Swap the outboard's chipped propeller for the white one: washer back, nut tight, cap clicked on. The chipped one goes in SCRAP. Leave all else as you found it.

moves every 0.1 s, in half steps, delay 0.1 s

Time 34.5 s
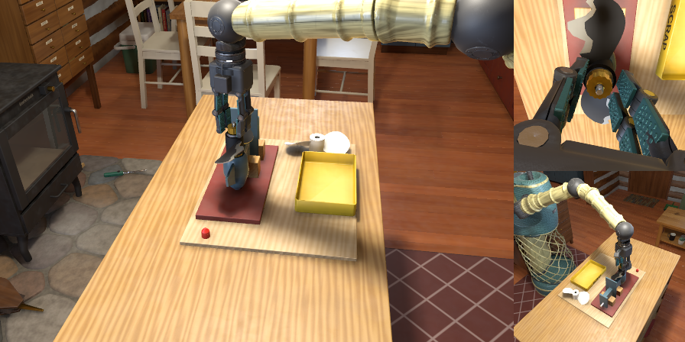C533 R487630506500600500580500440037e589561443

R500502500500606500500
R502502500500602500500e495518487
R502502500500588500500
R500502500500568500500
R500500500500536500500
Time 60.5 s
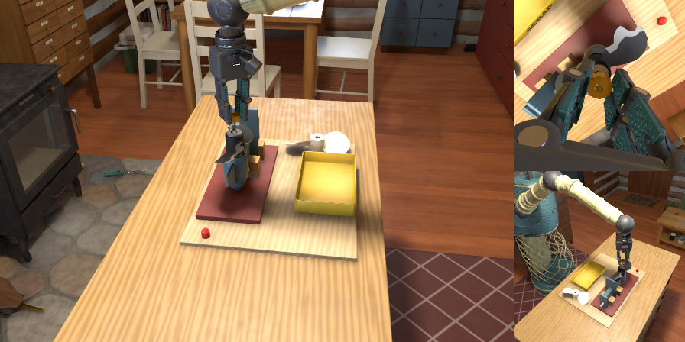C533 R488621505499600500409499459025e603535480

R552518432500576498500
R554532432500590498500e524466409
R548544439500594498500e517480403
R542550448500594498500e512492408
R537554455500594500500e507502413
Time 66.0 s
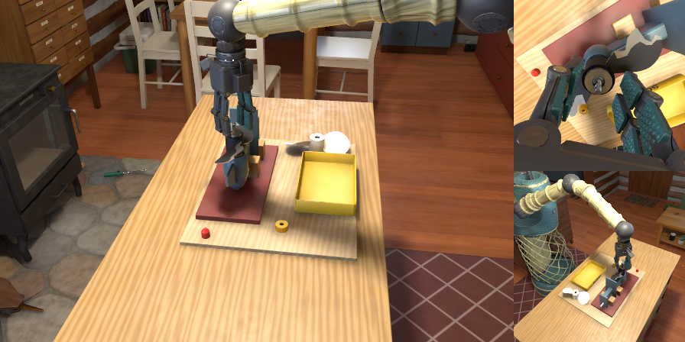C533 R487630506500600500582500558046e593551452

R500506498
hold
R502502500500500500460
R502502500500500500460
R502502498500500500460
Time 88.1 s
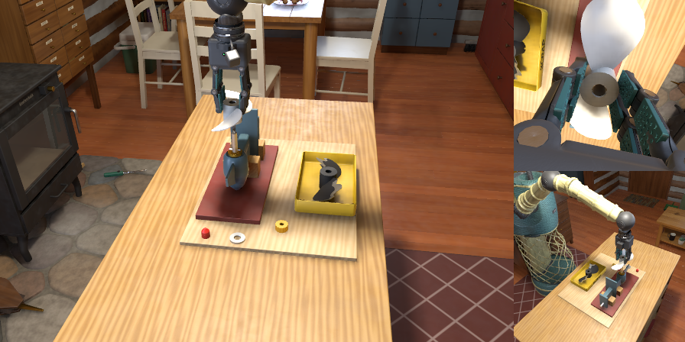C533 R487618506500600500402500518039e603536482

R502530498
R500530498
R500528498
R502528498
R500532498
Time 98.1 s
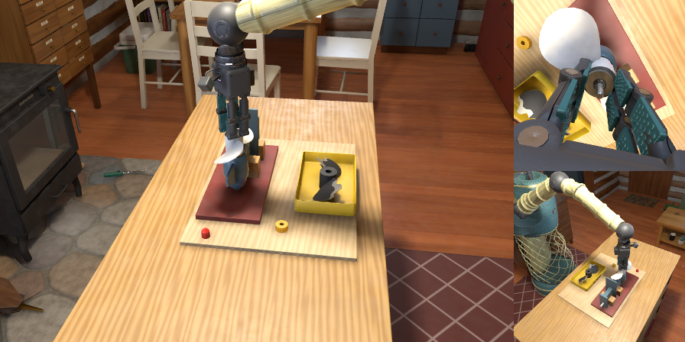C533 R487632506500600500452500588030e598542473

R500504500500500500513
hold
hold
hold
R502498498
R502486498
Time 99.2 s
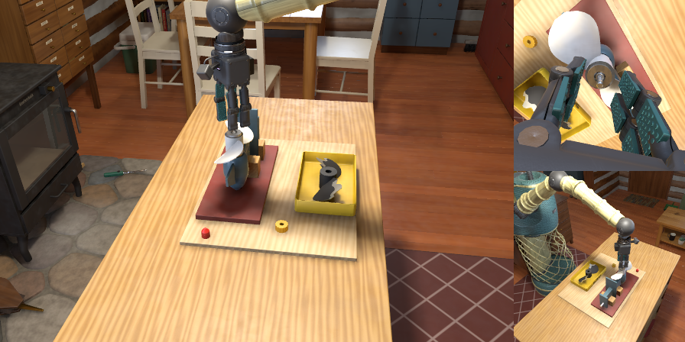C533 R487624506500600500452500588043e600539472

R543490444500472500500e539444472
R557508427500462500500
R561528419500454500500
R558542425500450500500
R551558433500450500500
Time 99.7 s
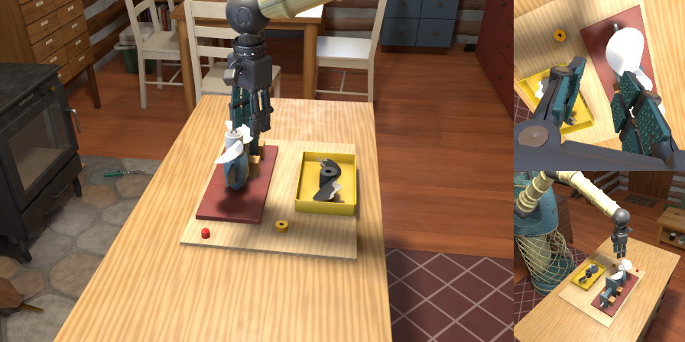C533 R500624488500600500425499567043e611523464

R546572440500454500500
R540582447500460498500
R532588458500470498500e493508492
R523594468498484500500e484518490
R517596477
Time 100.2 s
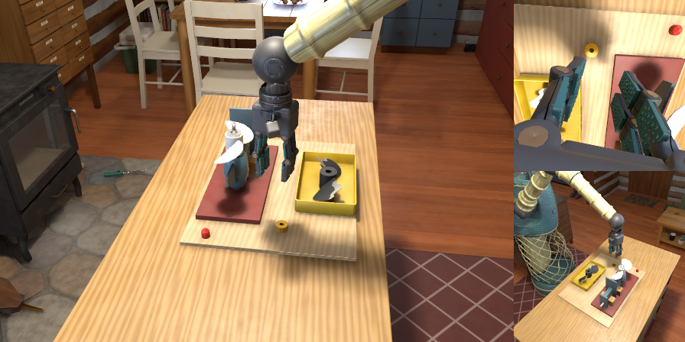C533 R510642475500600501407500537043e612522462

R511584486
R506570491500500500500
R503548495
R502530498
R502512500
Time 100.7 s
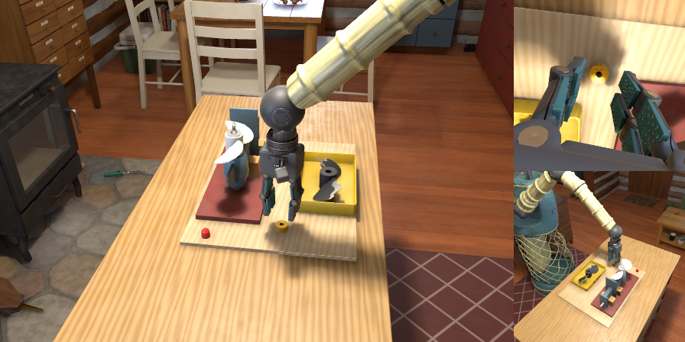C533 R513663471500600500406500535043e605530461

R500504500
hold
R500502500
R500504500
R500510500
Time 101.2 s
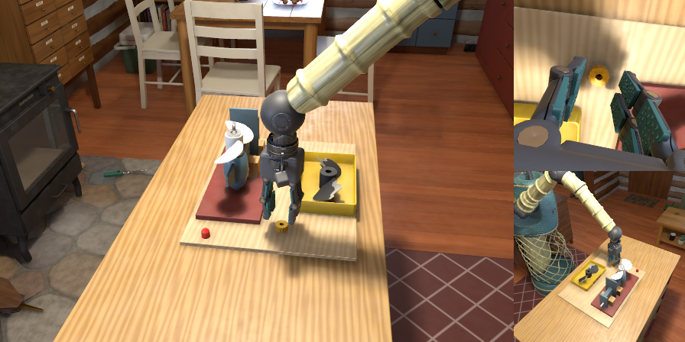C533 R513664471500600500406500535043e605531461

R500520500
R502530502
R502536502
R500530500
R500520500
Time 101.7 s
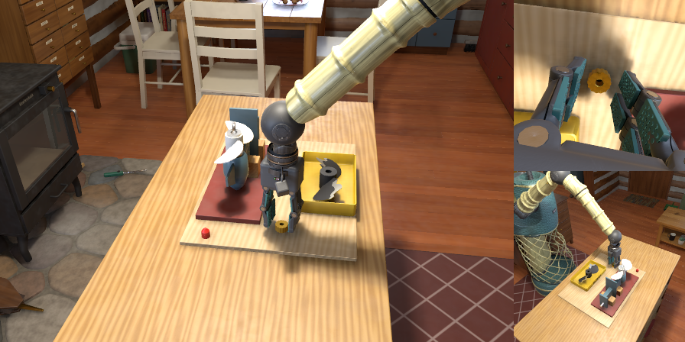C533 R513671472500600500406500535043e602534462

R500512498
R502508498
hold
R500502500
R500502500500500500460
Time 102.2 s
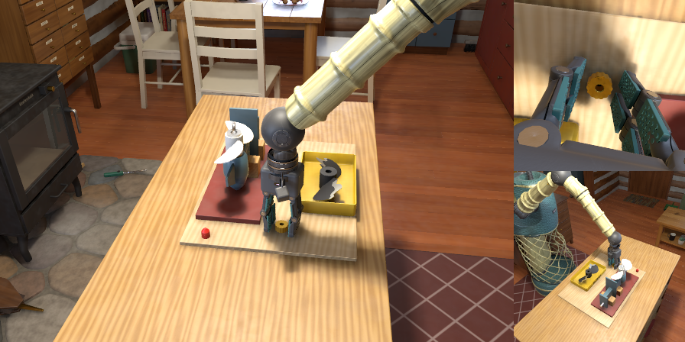C533 R513673471500600500406500535043e601535462

R500502500500500500460
R500500500500500500460
R500500498500500500471
hold
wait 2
R500488500
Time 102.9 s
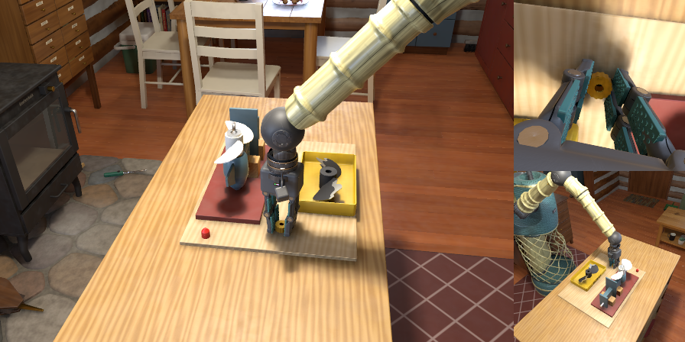C533 R513673471500600500406500535026e601535462

R500470500
R500442502
R497420505e533458497
R491406512500498500500e534456501
R486404519500494500500e532460511
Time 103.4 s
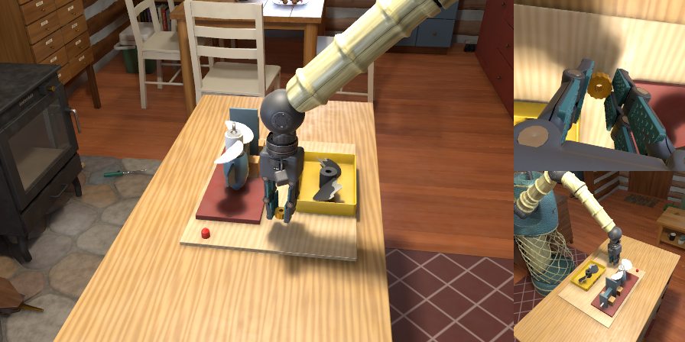C533 R512662472500600500406500535026e606529462

R479406528500482500500
R474410535500472498500
R466414544500464498500
R461422549500458500500
R455430558500454502500
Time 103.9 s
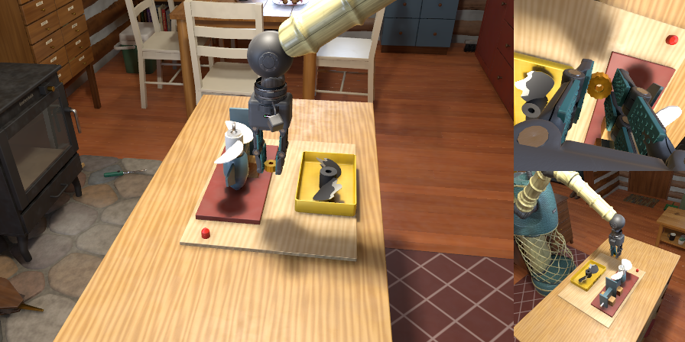C533 R506636480500600500401500516026e612523470

R451438563500456502500
R446450568500458500500
R446462568500462500500
R451482563502470502500
R460496551502480502500
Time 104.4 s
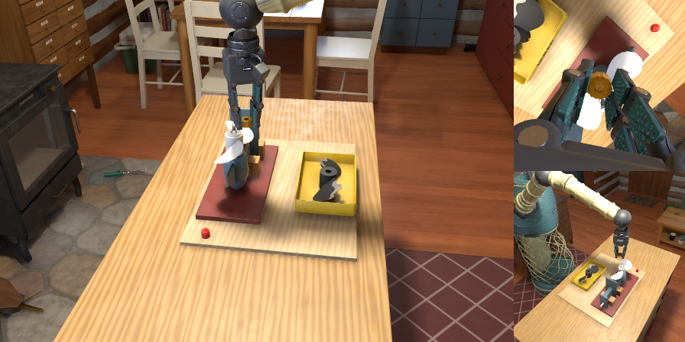C533 R493620498501600500403501476026e608530486

R475510529500488500500
R487516513500494500500
hold
R502502498
R503500497
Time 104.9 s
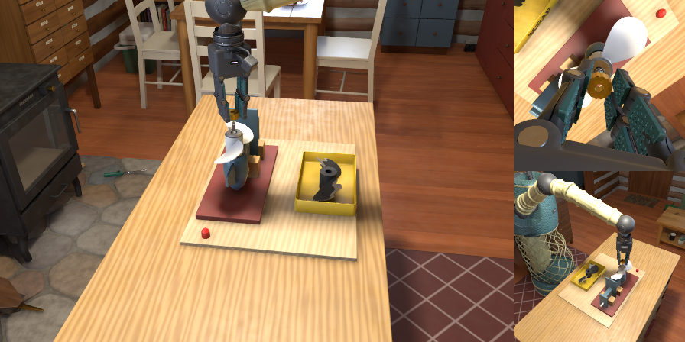C533 R487622507500600500406500465026e603538491

hold
hold
hold
hold
hold
R501502496
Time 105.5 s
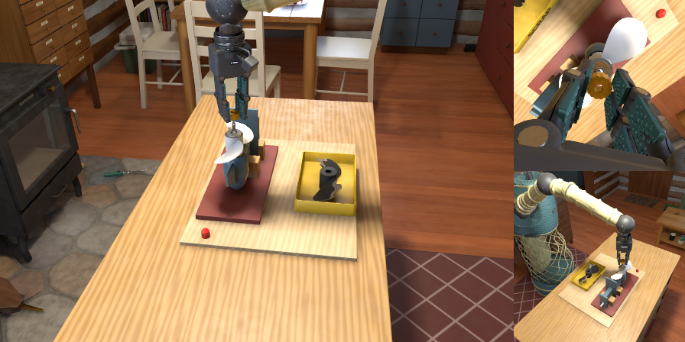C533 R487621506500600500406500465026e604538491

hold
hold
hold
R502508500
R500516500e499500494
R500522500
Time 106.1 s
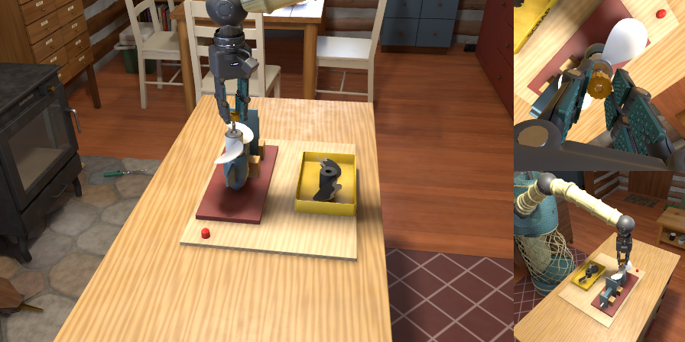C533 R487623506500600500406500465026e603538491

R500524498
R502524500
R500526498
R500518498
R500510498
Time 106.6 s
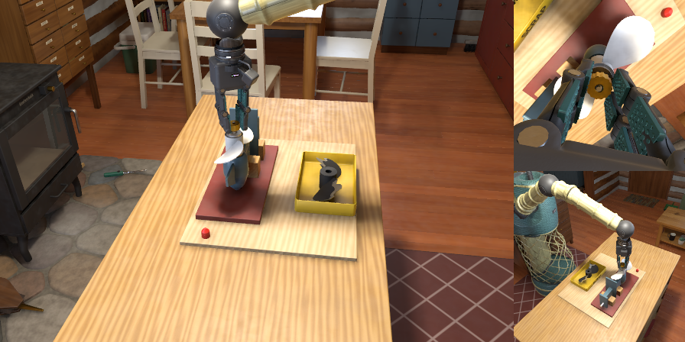C533 R487629506501600500406500465026e602540491

R500504498
hold
hold
R498504498500526500500
R499504496500554500500
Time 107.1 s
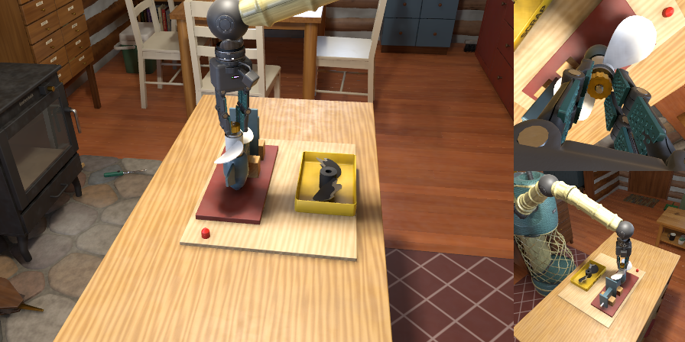C533 R487629506500600500405500467026e602540491

R499504496500582500500
R501504496500602500500
R500504498500610500500
R500504498500612500500
R500504498500612500500e491502449
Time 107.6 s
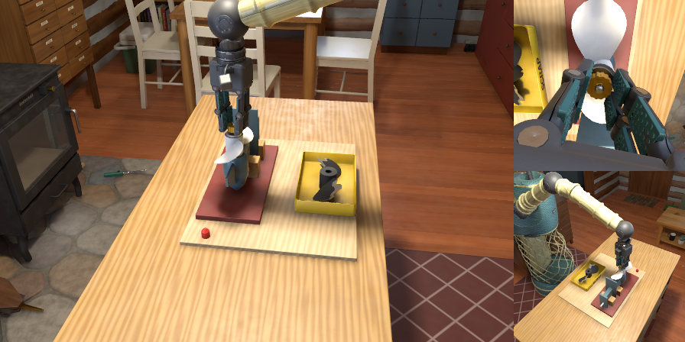C533 R487629506500600500413500550026e601539483

R500504498500612498500
R501504496500612498500
R500504498498612500500
R500504498498612500500
R500506498498614498500
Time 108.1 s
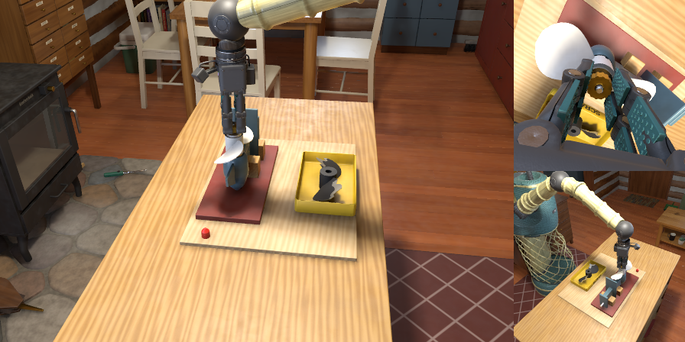C533 R487629506499600500499500600026e598541471

R500506498498612498500e489516457
R500506498498610500500
R500506498498612500500
R500506498498612500500
R500506498498612500500
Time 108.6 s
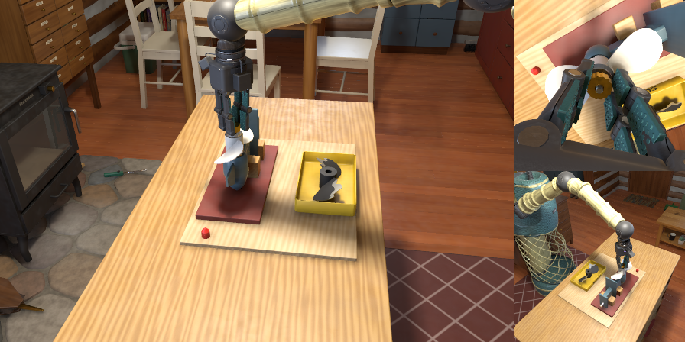C533 R487629506500600500586500551026e595545460

R500506498500612500500e491520465
R500506498500612500500
R500506498498612500500
R500506498498612500500e492522472
R502504498498610500500
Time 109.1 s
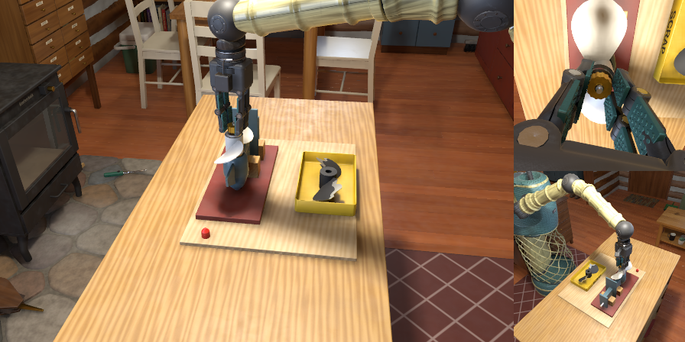C533 R487629506500600500588500452026e593550452

R500504498500594498500
R502506498500570498511
R502504498500538500500
R500504500
R500500500500502500500
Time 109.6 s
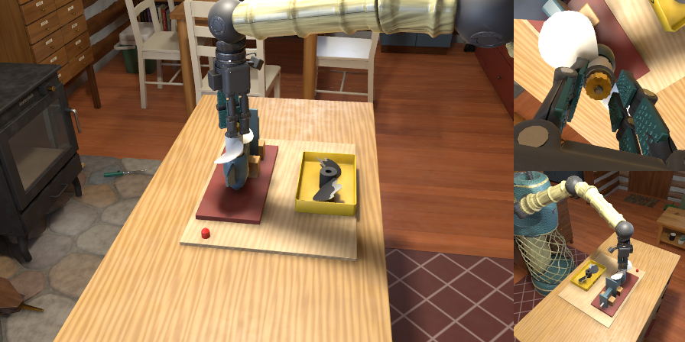C533 R487629506500600500542501409037e591554447

R502500500500498500500
R502500500500490500500
R500502498500474500500
R500502500500440500500e503490513
R500500500500406500500
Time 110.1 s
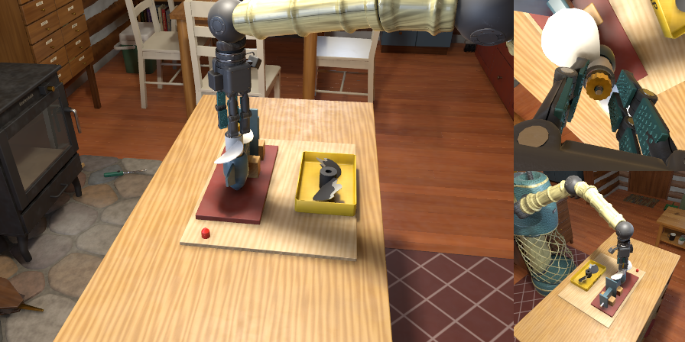C533 R487630506500600500562500421037e592554448

R502500498500392500500
R502498498500390500500
R500500498500390500500e509478524
R500500500500388500500
R500502500500388500500
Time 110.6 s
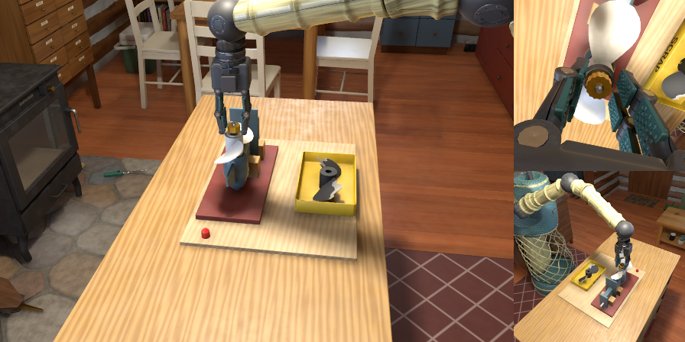C533 R487629506500600500600500502037e593549454

R500500500500390502500
R502500500500390502500e512478531
R502500498500388500500
R500500498500390500500
R500500498500390500500
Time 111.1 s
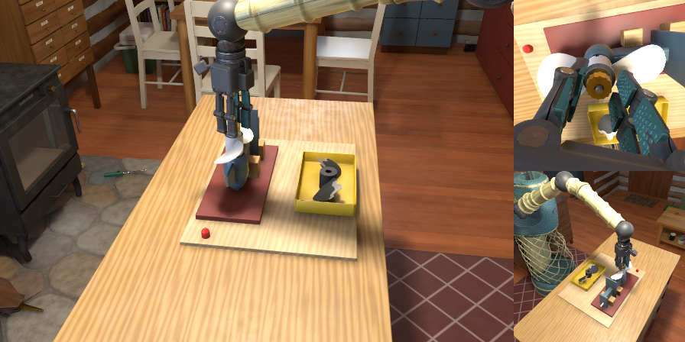C533 R487629506500600500548500588037e596544463

R502500500500390500500
R500500498500388502500e513484536
R500500498500388502500
R500500498500390500500
R500500500500390500500
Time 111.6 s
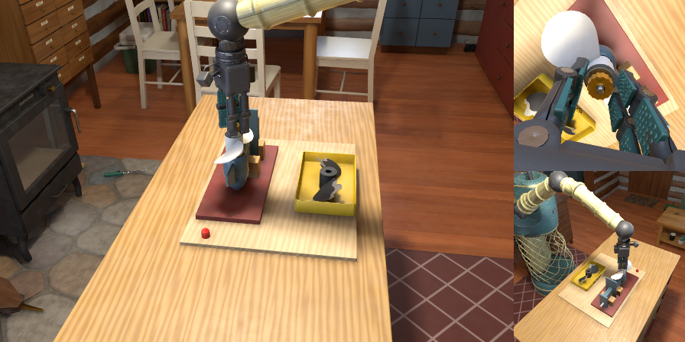C533 R487629506500600500449500586037e599540473

R500500500500388502500
R502500498500390502500
R502500498500390500500
R500500498500390500500e508500539
R500502500500388502500
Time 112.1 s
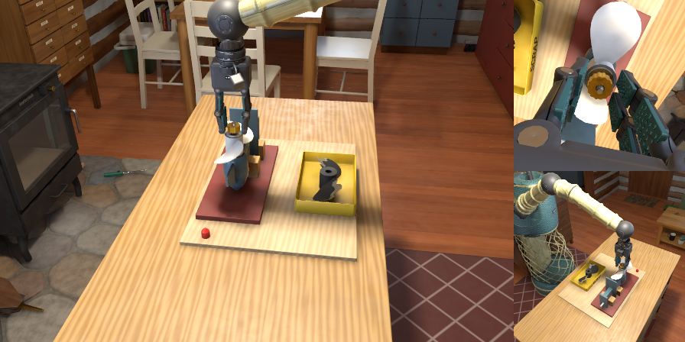C533 R487629506500600500400500499037e601540486

R500502498500390502500
R502500500500396502500
R500498500500426500500
R500500498500460500500
R500502498500482500500
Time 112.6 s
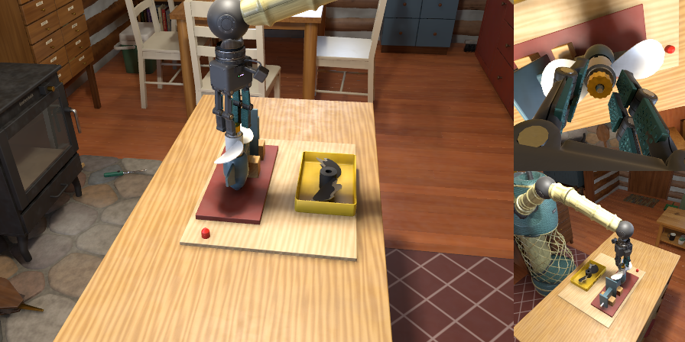C533 R487629506500600500437500422037e603541497

hold
hold
R500500498500502500463
hold
hold
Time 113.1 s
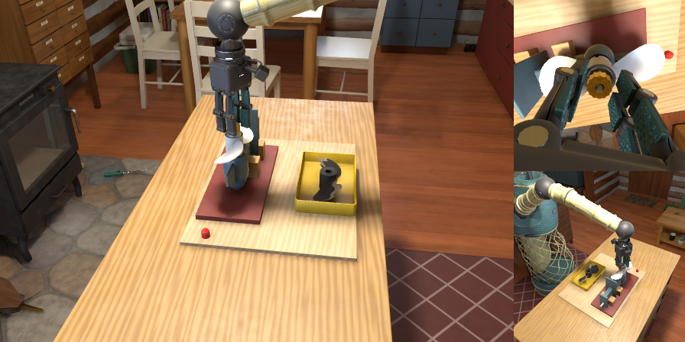C533 R487629506500600500439500421031e603542497

hold
hold
hold
R502500498500508500500
R502500498500524500500
R502502498500560500500
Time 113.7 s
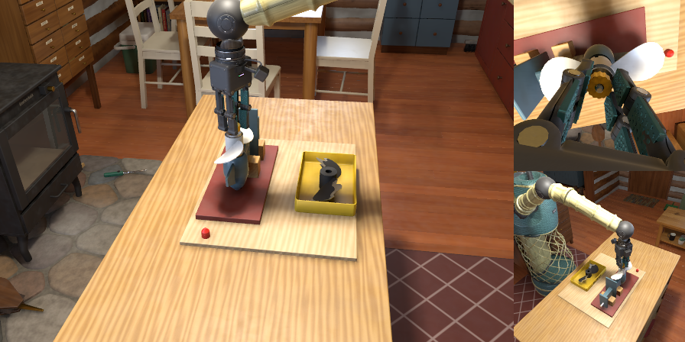C533 R487629506500600500435500424026e603541497

R502502498500594500500
R500502498500608500500e495488450
R500502498500612500500
R500502498500612498500
R500502498500610498500
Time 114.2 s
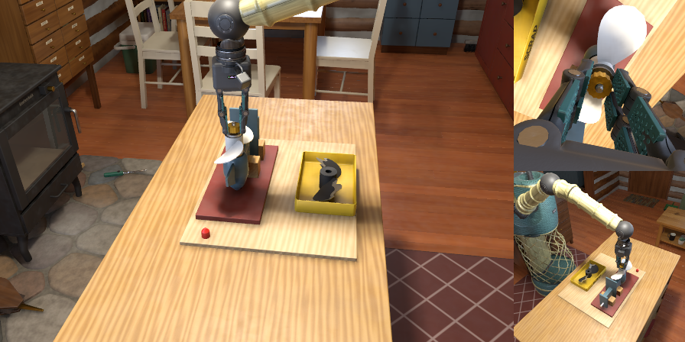C533 R487629506500600499400500504026e602539487

R502502498500610498500
R502502498500610498500
R500502498500612498500
R500502498500612498500
R500502498500610498500e490510453
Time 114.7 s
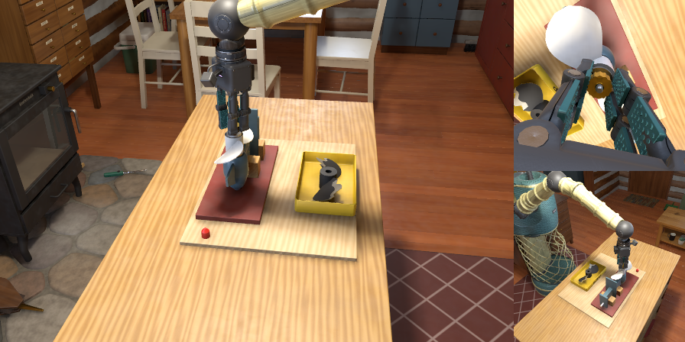C533 R487629506500600500453500588026e599540476

R500502498500610498500
R500502498500610500500
R502502498500610500500
R502502498500610500500e491514459
R502502498500610500500
